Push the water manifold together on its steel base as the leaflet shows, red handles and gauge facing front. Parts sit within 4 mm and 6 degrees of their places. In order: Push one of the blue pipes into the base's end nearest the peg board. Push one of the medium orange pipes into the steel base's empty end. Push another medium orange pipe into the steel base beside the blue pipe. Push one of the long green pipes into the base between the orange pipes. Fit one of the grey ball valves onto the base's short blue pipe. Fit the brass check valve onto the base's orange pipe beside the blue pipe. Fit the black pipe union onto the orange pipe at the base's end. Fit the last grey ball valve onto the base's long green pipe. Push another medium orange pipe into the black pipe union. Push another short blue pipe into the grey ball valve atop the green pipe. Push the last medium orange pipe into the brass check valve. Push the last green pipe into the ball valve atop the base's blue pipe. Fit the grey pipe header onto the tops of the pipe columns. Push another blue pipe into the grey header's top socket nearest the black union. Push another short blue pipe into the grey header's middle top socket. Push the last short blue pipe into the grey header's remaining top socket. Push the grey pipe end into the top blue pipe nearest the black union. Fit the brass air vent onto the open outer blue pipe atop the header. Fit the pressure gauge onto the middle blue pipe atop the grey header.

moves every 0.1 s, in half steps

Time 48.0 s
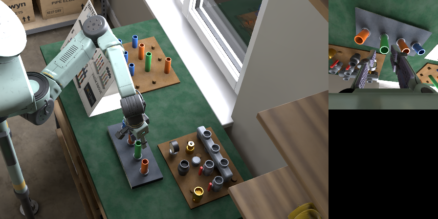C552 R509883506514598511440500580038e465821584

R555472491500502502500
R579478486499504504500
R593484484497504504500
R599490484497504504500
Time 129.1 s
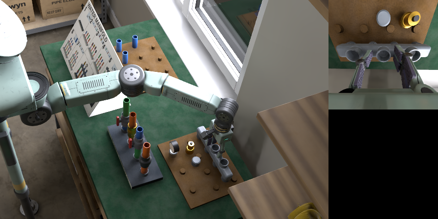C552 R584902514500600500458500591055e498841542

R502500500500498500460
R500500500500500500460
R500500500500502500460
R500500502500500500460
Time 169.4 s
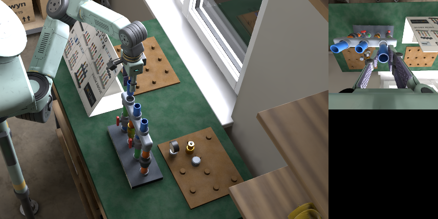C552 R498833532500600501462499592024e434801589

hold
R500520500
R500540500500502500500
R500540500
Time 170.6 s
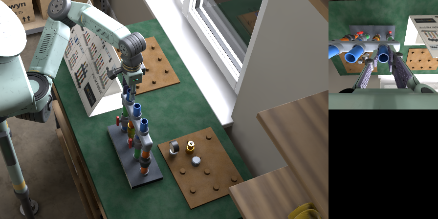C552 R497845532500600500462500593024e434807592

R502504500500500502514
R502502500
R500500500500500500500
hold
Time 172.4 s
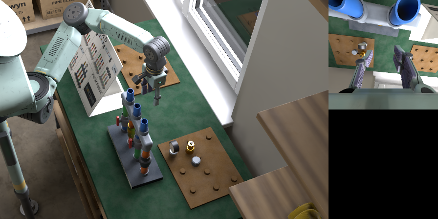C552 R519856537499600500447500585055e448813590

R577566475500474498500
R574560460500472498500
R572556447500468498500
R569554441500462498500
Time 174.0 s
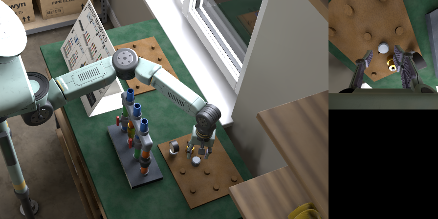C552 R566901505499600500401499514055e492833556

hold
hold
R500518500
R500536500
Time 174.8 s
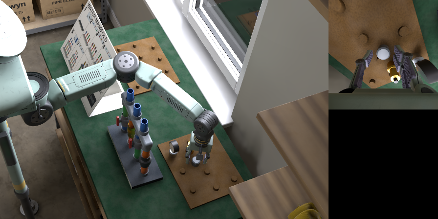C552 R566912506500600500401500514055e492838556

R498516500
hold
hold
R502500500500498500460
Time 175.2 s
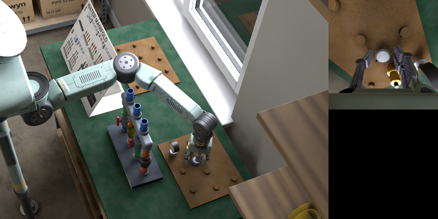C552 R566914506500600500401500514055e492839556

R502500500500498500460
R500500500500500500460
hold
hold
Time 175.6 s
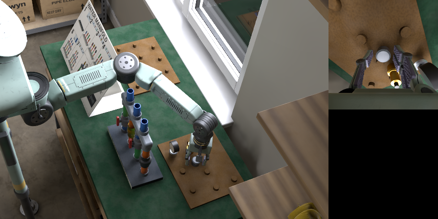C552 R566914506500600500401500513051e492839556

R500500500500500500460
R500500500500500500460
R500500500500500500464
hold
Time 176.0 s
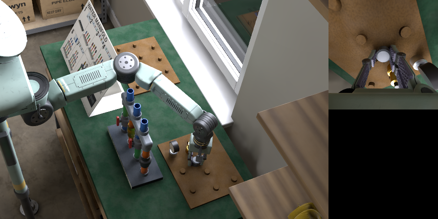C552 R566914506500600500401500513033e492839556

hold
hold
hold
R500468500
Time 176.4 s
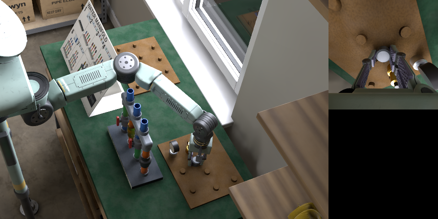C552 R566914506500600500401500513032e492839556

R498434500500502500500
R484410501500506500500
R469404504500512500500
R456398505500520500500
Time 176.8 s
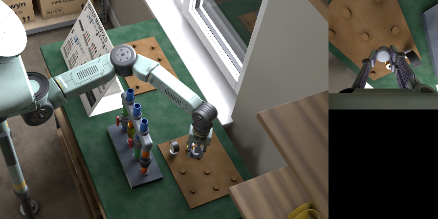C552 R563897506501600500402501518032e489830559

R450404506500528502500
R448410506500538502500
R448414506500546502500
R448412504502552502500
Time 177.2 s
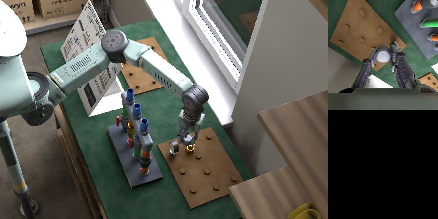C552 R552876507501600500410501544032e481819565

R446412503502554502500
R445410507502552500500
R445408509502548500500e462458515
R441410500502542500500
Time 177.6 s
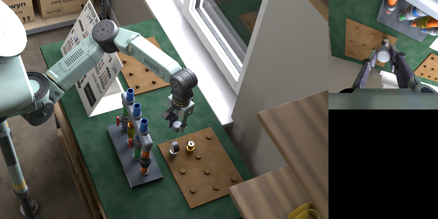C552 R540857509502600501433501574032e474811569

R435412491502538500500
R428420481500530502500
R424428472499524504500
R423436466499522504500e490486498
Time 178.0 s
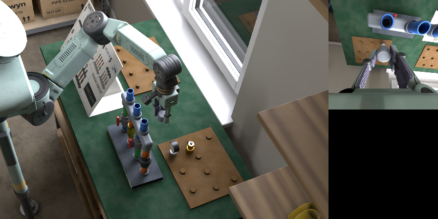C552 R525839505502600501452501588032e467804571

R425444466499518504500e502500498
R440460473499514504500e505502497
R461476482499510504500
R480490488
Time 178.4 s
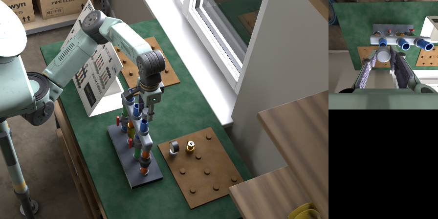C552 R512830499501600500462500592032e467803570

hold
hold
hold
R500520500
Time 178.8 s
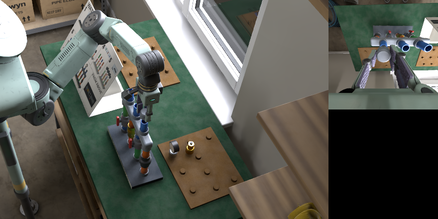C552 R511830498500600500462500593032e467803570

R500538500
R500540500
R500530500
R500526500
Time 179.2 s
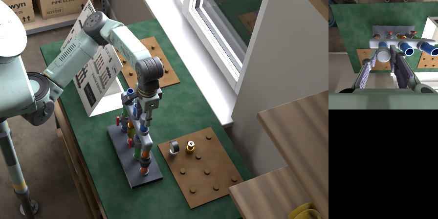C552 R511837498500600500462500593032e468806572

R500524500
R500524500
R500520500
R500512500
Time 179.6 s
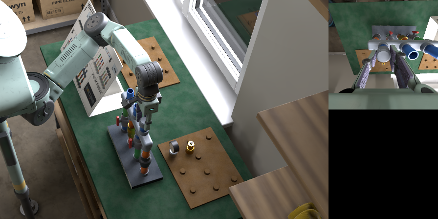C552 R511842498500600500462500593032e468808573

hold
hold
R502504500500500500514
R500502500
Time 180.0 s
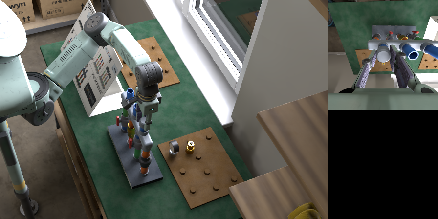C552 R511842498500600500462500593035e468808573

R500500500
hold
hold
hold
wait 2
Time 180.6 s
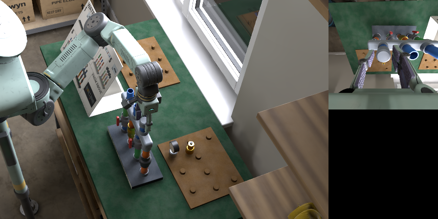C552 R511842498500600500462500593047e468808573

R500476500
R504456503500500500497
R514472509
R529504518500500498500
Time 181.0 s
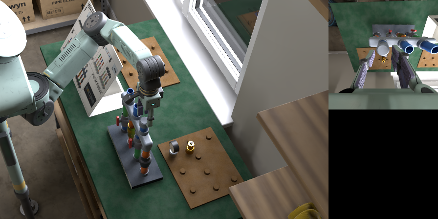C552 R513837500501600500462500593044e468806572

R547536528
R556558534501500496500
R562568537e507534516
R561568539503500496500
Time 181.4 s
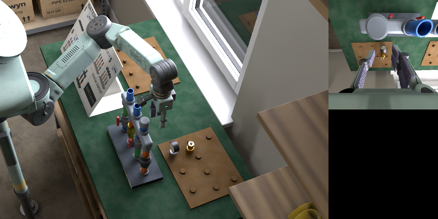C552 R526849507502600500462500593044e470813575

R561570539500500500500
R563572540497500504500
R565570534499500504500
R568568528500500502500
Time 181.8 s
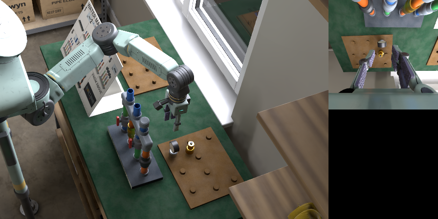C552 R539864515499600500462500593044e474822575

R571568521
R574568515
R571564513
R563558509
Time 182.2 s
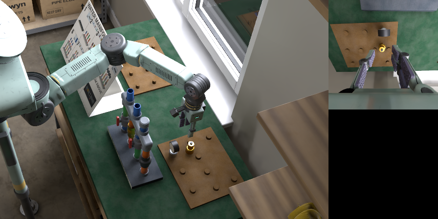C552 R555879519499600499462500593044e481830571

R547546508
R530532504
R514518501
hold
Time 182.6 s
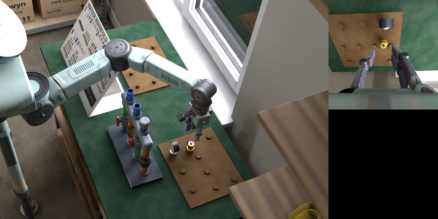C552 R561885519499600499462500593044e485834567

hold
hold
hold
hold
Re498486500
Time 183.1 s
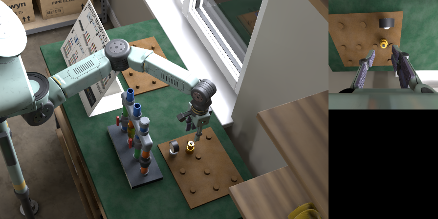C552 R561885519500600500462500593044e485834567

Re495466497
Re491452494
Re490448490
Re492454488
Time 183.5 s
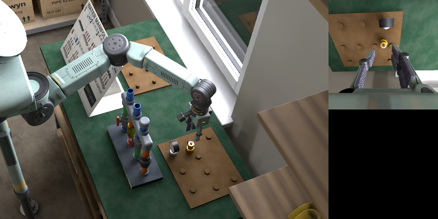C552 R561885519500600500462500593044e483825566

hold
hold
hold
R500522500
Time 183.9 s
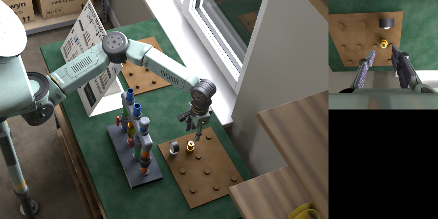C552 R561885519500600500462500593044e483822565

R500546500
R502560502
R500558502
R500560500
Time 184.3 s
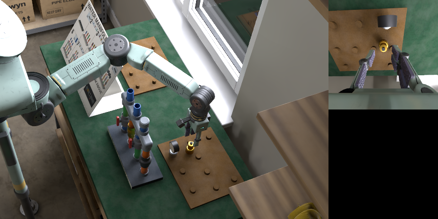C552 R561896520500600500462500593044e484827566

R500558500
R500552500
R500540500
R500522500
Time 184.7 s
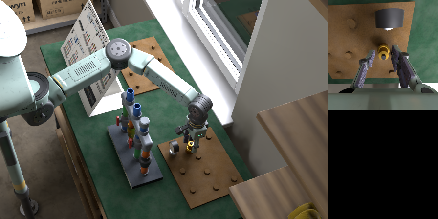C552 R561907520500600500462500593044e485833567

hold
hold
R500500500500500498460
R500500500500500498460
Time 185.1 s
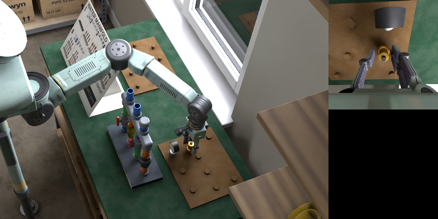C552 R561908520500600500462500593043e485833567

R500500500500500500460
R500500500500500500463
hold
hold
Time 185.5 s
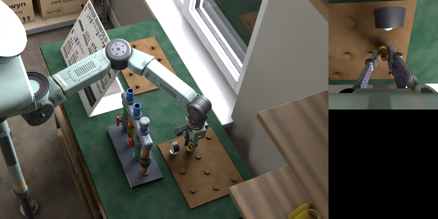C552 R561908520501600500462500592023e485833567

hold
hold
hold
hold
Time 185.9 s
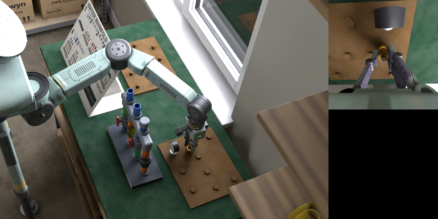C552 R561908520501600500462500592022e485833567

R500470500
R498440500
R489416502e486448499
R479406504e481446504
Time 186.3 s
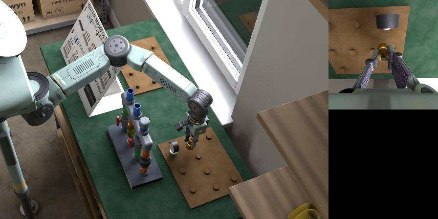C552 R560897520501600500462501592022e483827567

R466404507e471446512
R453410509e467464524
R445416509e463478531
R438418512e459476532
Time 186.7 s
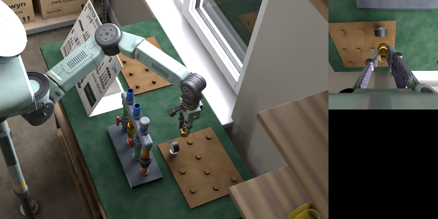C552 R550877521501600500462501593022e475818573

R440418512e463486529
R443416511e467486524
R442416513
R440414512502500500500
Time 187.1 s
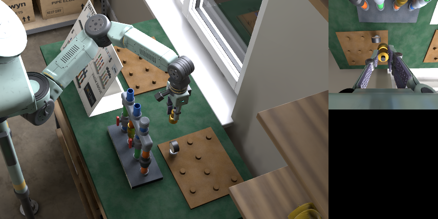C552 R538859524501600500462501593022e466813578

R443414511
R445412509502500498500
R443416511500500498500
R436424513
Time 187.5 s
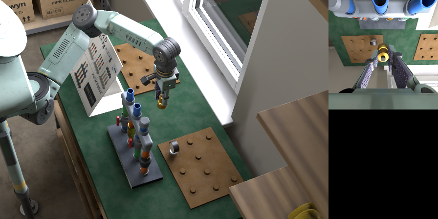C552 R525841526503600501462500593022e456805581

R425434517
R417444518
R413458517499500504500
R419470518499500506500e443492519
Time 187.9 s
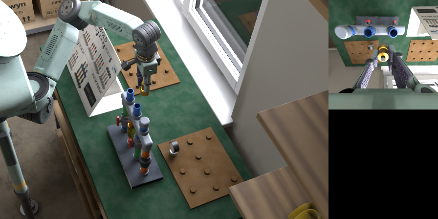C552 R508828530503600501462500593022e443801585

R436482515499500506500e454496515
R455492509e469500512
R479500504
hold
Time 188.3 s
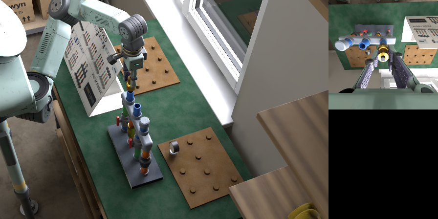C552 R498826532501600501462500593022e436801588

hold
hold
R500512500
R500526500500500502500
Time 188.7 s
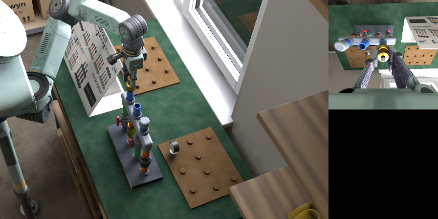C552 R498827532501600501462500593022e436801588

R500528502
R500522500
R500520500
R500520500
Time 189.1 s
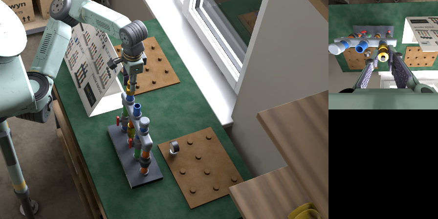C552 R498833532500600500462500593022e436804590

R500520500
R500518500
R500510500
hold
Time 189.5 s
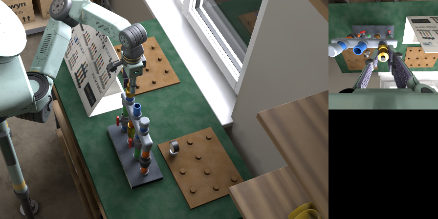C552 R498836532500600500462500593022e436805591

hold
R500504500500500500514
R500500500
hold
hold
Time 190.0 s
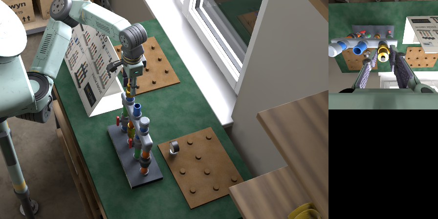C552 R498836532500600500462500593036e436805591

hold
hold
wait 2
R500472500
R502448500500500500531e501474484
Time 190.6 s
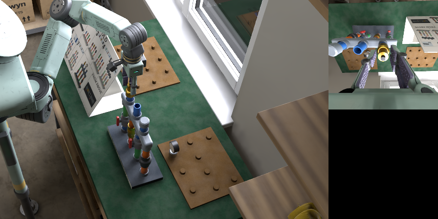C552 R498833532500600500462500593036e436804590

R510452500e506476483
R522476501e513486486
R542512503
R561542502
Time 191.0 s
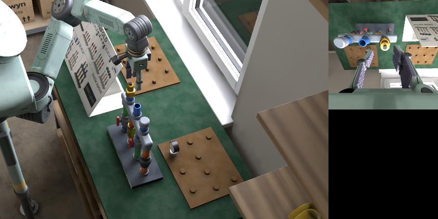C552 R503828532500600500462500593056e439801587

R573562503
R575568501500500498500
R576572499
R573574495500498498500
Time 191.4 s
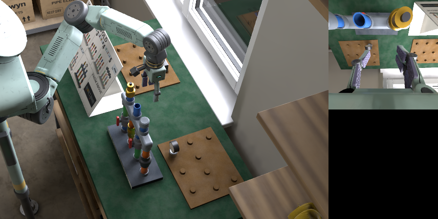C552 R519842532500600500462500593067e451807586

R568576485
R564580474
R552580464498498502500e551530480
R544584456497498504500e552532478
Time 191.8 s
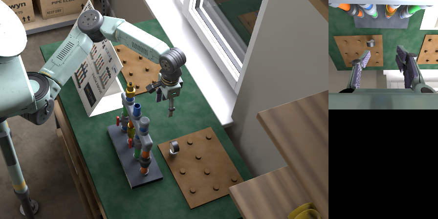C552 R532859527499600500461500592067e462814582

R540586455498498502500e550534478
R539590457
R534586462501498496500
R529580467
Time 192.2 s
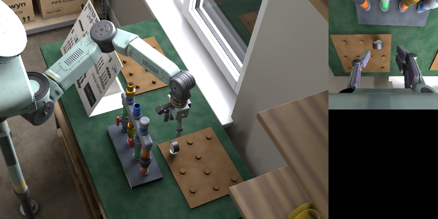C552 R540878518498600500460500592067e473822577

R519562477501498496500
R513546486
R505522495
hold
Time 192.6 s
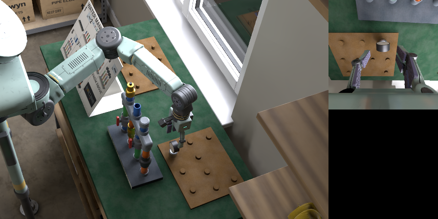C552 R543888515499600500459500591067e476827575

hold
hold
R500522500
R500546500500498498500
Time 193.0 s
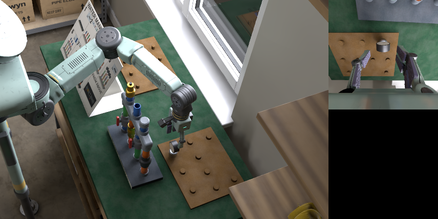C552 R543889515499600500459500591067e476827576

R500558500
R500558498
R500550498500498500500
R500540500
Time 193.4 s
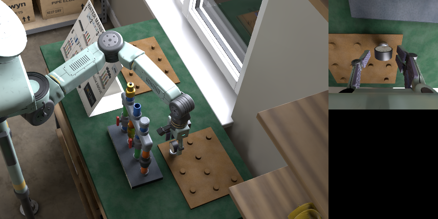C552 R543901515500600500458500591067e477833576

R500522500
hold
R500500500
R500500502500500500460
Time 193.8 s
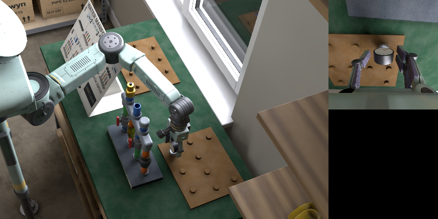C552 R543904515500600500457500590067e478834576

R500500500500500500460
R500500500500500500460
R500500500500500500460
R500500500500500500460
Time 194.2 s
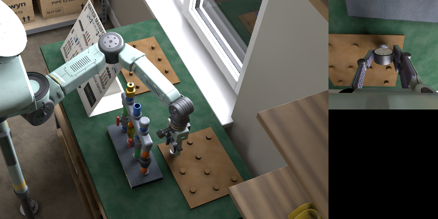C552 R543904515500600500457500590047e477834576

R500500500500500500460
R500500500500500500490
R500500500500500500490
R500500500500500500490
